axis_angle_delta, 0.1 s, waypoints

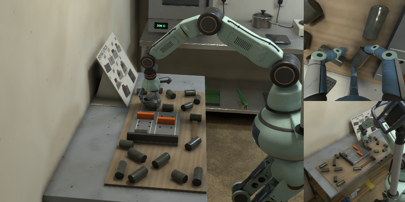R 551 -185 45, -7 -19 -98, 35 91 -20, 56, tips 0 -34 145, 33 17 146, -34 17 146. Base. Camera 374 1714 993, 9 -89 -44, -99 -10 2

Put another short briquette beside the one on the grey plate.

position: 0.1 2.5 5.2; rotation: -0.20 0.20 -0.96 0.5; gripper: 4.2; thumb: 0.0 0.0 -0.1; index: -0.6 -0.1 -0.1; middle: 0.6 -0.1 -0.1
base: 0.0 0.0 0.0
